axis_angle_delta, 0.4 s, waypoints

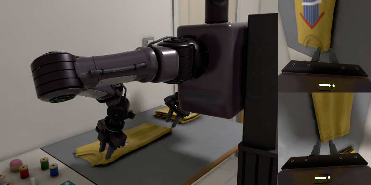R 333 -164 55, 44 -5 -90, 89 -12 44, 28. L 373 218 52, 44 -5 -89, -89 9 -45, 28. Base. Camera -303 828 494, 62 -75 -24, -78 -63 -5

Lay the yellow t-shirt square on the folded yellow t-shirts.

right position: 1.4 1.0 1.5; rotation: 0.31 0.46 -0.83 9.8
left position: -0.1 -1.0 1.4; rotation: -0.25 0.44 0.86 9.3
base: 0.0 0.0 0.0
